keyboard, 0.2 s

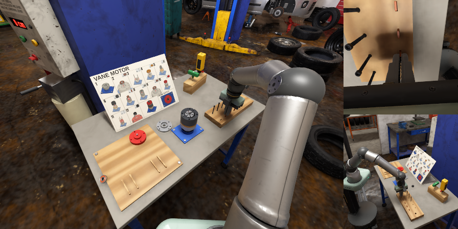R 298 591 601, 0 100 0, 63 0 -78, 2. Base. Head 2 45. Camera 646, 0 71 70, 100 0 0

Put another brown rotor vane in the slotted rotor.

> a1 r19 s1 q1 x2
